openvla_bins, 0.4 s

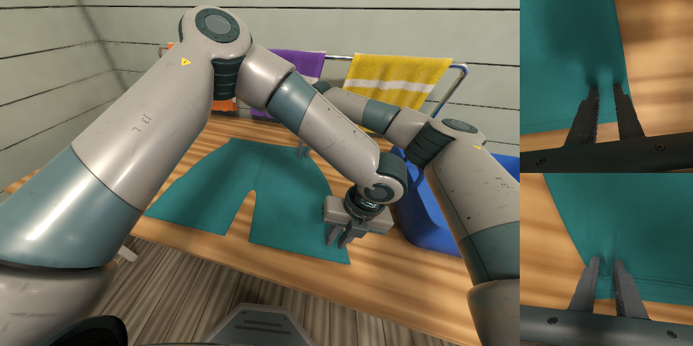R 189 -84 756, 1 66 75, -97 -17 16, 21. L 209 192 482, 0 71 71, 97 16 -17, 21. Base. Head 5 45. Camera 492, 0 -71 -71

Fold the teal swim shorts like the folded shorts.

128 128 128 128 129 127 16 128 128 128 128 128 128 16 128 128 128 128 128
